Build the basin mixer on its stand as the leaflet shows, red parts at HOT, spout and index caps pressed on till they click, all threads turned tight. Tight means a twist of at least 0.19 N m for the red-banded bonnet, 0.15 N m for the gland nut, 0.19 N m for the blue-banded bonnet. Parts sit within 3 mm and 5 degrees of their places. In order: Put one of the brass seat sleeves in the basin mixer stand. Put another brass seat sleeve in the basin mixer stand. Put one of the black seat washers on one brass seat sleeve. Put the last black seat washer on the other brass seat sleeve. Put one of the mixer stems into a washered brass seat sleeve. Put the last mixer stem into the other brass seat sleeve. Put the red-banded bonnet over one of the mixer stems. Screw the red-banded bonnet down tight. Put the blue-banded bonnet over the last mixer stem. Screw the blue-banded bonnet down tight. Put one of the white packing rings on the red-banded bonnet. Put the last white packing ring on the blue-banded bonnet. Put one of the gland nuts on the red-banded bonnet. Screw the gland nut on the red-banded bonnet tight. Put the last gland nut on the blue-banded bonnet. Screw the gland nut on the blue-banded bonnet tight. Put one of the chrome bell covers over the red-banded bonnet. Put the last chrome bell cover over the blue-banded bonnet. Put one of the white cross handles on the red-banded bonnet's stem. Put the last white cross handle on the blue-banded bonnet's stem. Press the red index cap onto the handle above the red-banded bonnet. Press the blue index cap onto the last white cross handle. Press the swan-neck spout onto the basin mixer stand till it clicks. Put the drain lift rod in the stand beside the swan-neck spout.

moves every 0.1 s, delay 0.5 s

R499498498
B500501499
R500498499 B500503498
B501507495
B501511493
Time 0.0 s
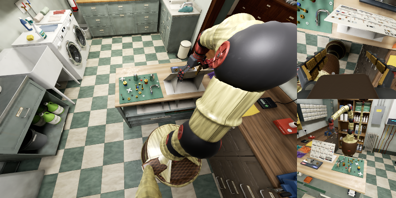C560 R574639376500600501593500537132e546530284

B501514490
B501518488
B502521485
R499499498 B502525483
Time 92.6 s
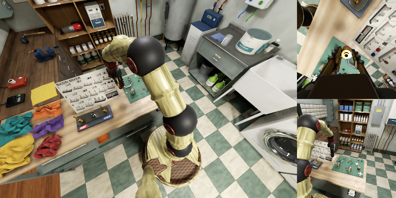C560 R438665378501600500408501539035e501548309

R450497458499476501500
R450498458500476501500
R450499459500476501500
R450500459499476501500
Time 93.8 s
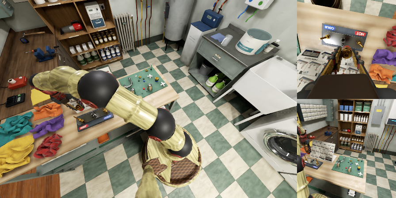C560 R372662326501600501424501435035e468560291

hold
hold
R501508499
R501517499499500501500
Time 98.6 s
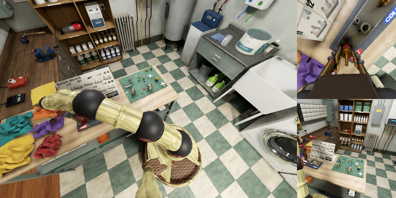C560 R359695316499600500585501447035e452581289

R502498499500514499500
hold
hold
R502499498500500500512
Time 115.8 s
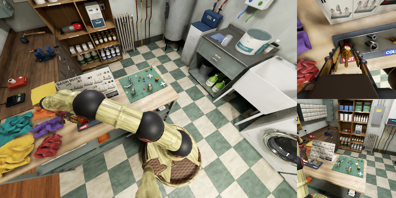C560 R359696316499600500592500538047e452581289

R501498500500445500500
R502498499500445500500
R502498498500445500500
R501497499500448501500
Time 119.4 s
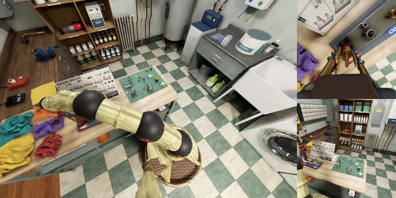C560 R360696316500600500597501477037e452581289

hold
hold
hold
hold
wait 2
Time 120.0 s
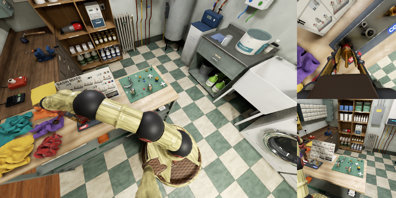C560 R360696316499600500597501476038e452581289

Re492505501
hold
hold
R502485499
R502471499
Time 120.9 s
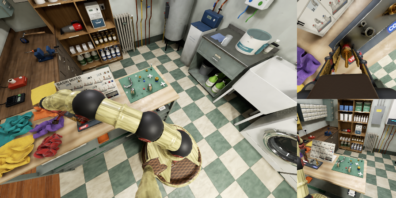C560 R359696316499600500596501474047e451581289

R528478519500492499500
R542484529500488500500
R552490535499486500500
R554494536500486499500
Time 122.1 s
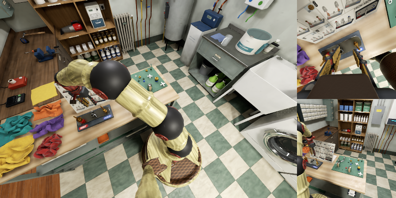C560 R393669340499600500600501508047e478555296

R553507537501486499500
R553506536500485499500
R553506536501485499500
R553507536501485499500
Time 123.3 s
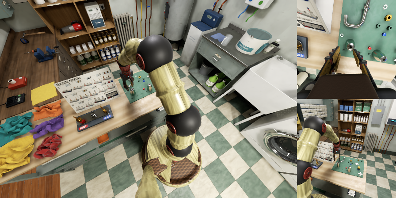C560 R462679388498600500574501568047e508550315

R553505537501486499500
R552504537501486499500
R550503535501486500500
R546501532502487500500
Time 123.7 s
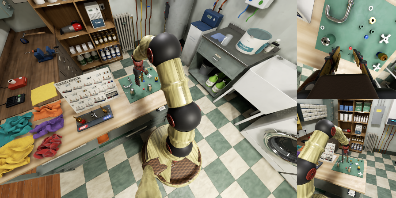C560 R485683404499600499557502582047e516553324

R534500523501491499500
R520499514501495499500
R508498507501497499500
R501498501501499499500
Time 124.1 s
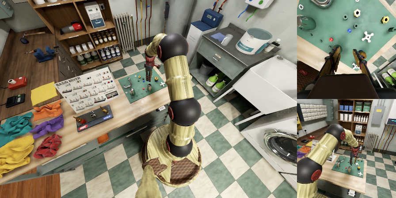C560 R507686419499600499537502593047e525559334

hold
hold
hold
hold
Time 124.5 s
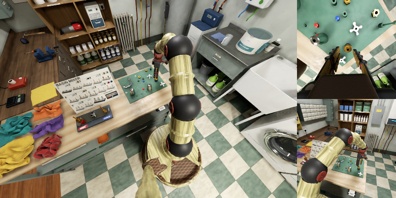C560 R522687430499600499523501597047e532564340

R499498498
R498498498
hold
hold
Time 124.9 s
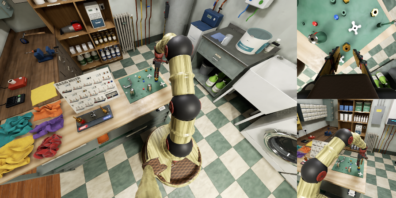C560 R523687431500600500522500597047e532564341

hold
R501509499
R501521499
R501530498
R501530499
R500523498
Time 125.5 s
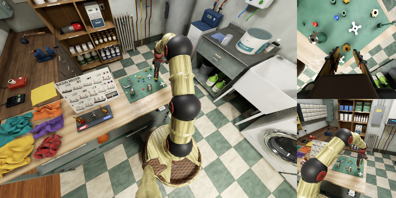C560 R523687430500600500522500597047e532564340

R500513498
R500504498
hold
hold
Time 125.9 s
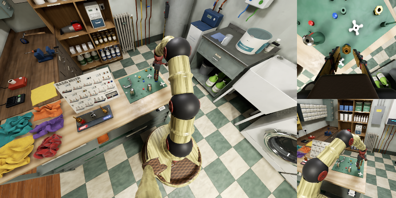C560 R523695431500600499522501597047e532568344

R499498499500500500479
hold
hold
hold
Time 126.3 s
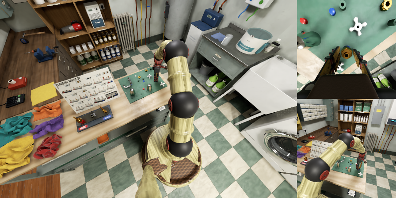C560 R523703430500600500522500597047e531571346

hold
hold
hold
hold
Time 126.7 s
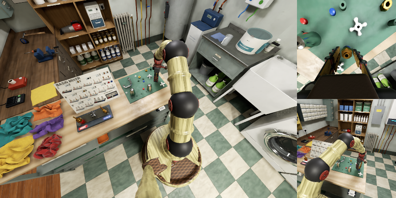C560 R523703430500600500522501597046e531571346

hold
hold
R498487497500496500500
R494474494500492500500
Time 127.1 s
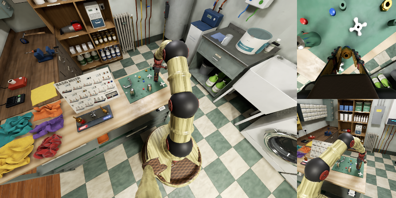C560 R523703430499600500522501597035e531571346

R483462486501485500500
R471458475500477500500
R461460469500473500500
R455467465499472500500
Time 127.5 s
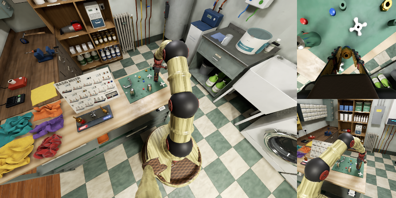C560 R523702430499600499522501598035e531571346

R453474462499471500500
R452477462499471500500
R452479461499471501500
R451482460499471501500
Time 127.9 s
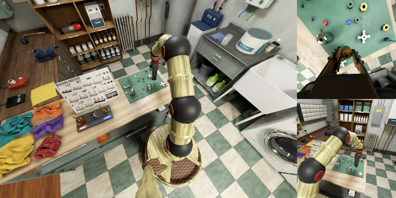C560 R514687423500600501495499600035e528562337

R451484459499472501500
R451486459499472500500
R451487460499471501500
R451489460499471501500
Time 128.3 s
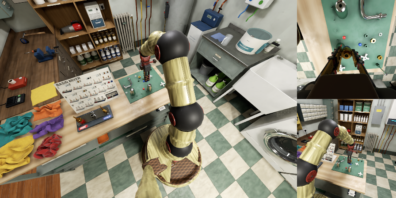C560 R493676407501600501453500588035e521552324

R451489460499471501500
R451490459499471501500
R450491459499471501500
R450492459499472501500
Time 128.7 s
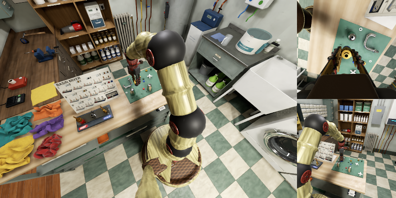C560 R469670388501600501417500556035e513545310

R450493459499472501500
R450494459499471501500
R450494460499471501500
R451495460499471501500
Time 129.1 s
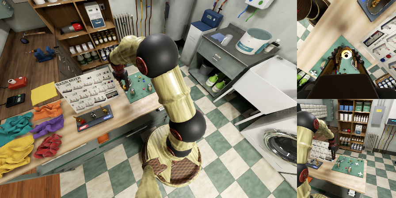C560 R447666371501600501401500516035e506544302

R453496461499473501500
R457497464500476501500
R468497474500482501500
R481498484499488501500
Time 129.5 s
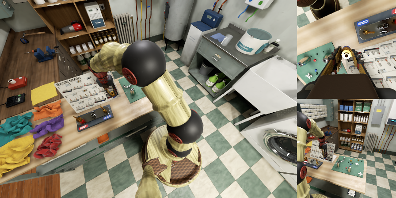C560 R427664356501600500402501478035e500544298

R493498493499494501500
R499498498
hold
hold
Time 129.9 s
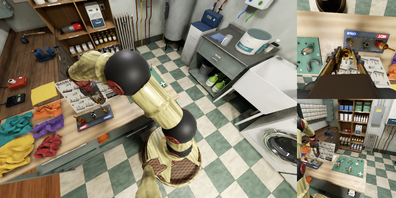C560 R408663340501600501418501443035e490547293

hold
hold
R502498500
R503498500
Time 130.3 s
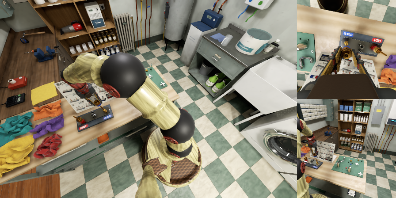C560 R404663338500600500422500437035e487548292

hold
R502497499
hold
hold
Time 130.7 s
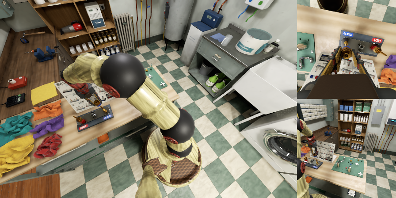C560 R404663338500600500422500437035e487548292

R501507499
R502517499
R502522499
R501519500
R502519499
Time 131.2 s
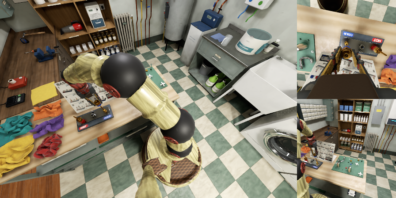C560 R405663338500600500422500437035e488548292

R502519499
R502519499
R502519499
R502519499
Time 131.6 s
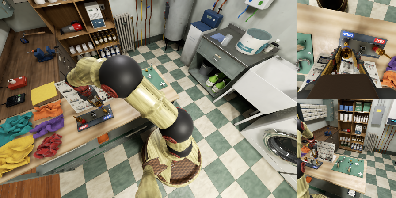C560 R404671338500600500422500437035e485550293

R502519499
R502519500
R502518500
R502514500
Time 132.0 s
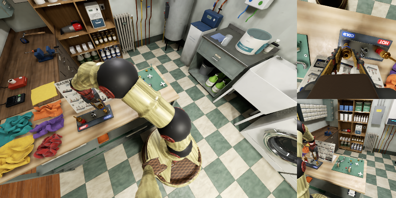C560 R404680338500600500422500437035e482553295

R502509499
R501506499
R501504499
hold
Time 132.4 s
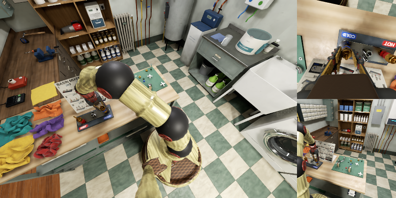C560 R405690338500600500422500437035e479557297

hold
R501499499499514500500
R501499499499530500500
R501499499500543500500
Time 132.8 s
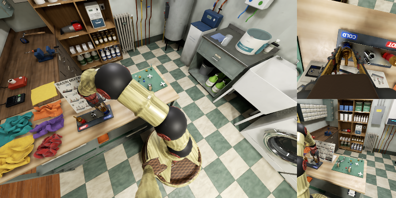C560 R405695338500600501422500437035e477560298

R501499499500552500500
R501499499500556500500
R501499499500557500500
R501499499500557500500
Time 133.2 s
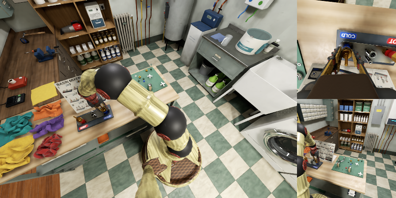C560 R404695338500600500414500449035e476560298

R501499499501557500500
R501499499501557500500
R501499499500557500500
R502499500500557500500
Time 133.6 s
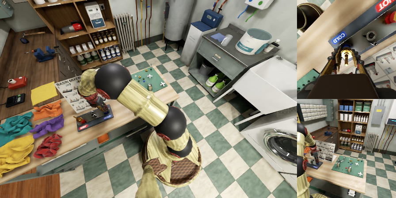C560 R404695338500600500403500524035e476560298

R502499500500557500500
R502499499500557500500
R502499499500557500500
R502499499500557499500
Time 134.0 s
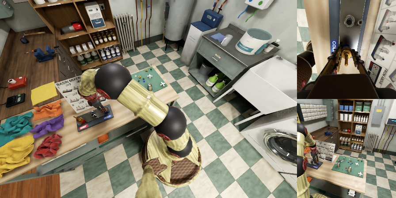C560 R404695338500600500456500590035e476560298

R502499499501557499500
R502499499501557499500
R502499499500557499500
R502499499500557499500
